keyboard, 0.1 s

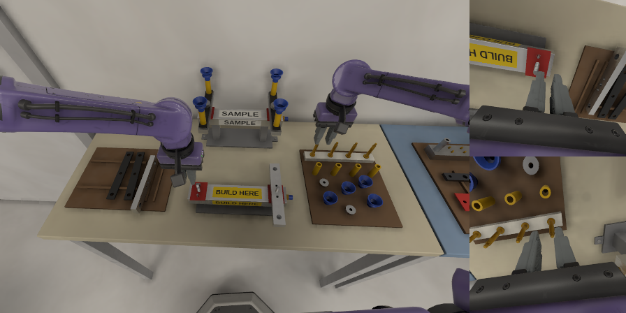R 271 504 455, 0 100 1, -100 0 4, 24. L -123 498 311, -1 100 0, -100 -1 4, 14. Base. Camera 1464, 0 79 61, 100 0 0

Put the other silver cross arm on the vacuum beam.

L> a7 f3 w1
